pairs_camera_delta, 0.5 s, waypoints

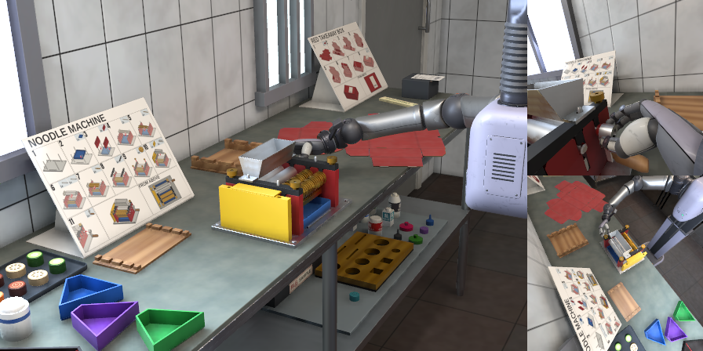R 64 -26 1873, -48 73 -50, -86 -27 43, 14, tips 13 26 105, 21 54 105, 5 52 105, -8 36 47. Base. Camera 714, -3 -94 -35

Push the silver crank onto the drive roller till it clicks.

position x=-5 y=+4 z=-9 rotation rx=+0.0 ry=-0.1 rz=+0.0 grip=-14 thumb thumb_x=+3 thumb_y=+29 thumb_z=-13 index index_x=-3 index_y=-14 index_z=-5 middle middle_x=-1 middle_y=-14 middle_z=-7 ring ring_x=+0 ring_y=+0 ring_z=+0 | base forward=+0 left=+0 turn_left=+0.0
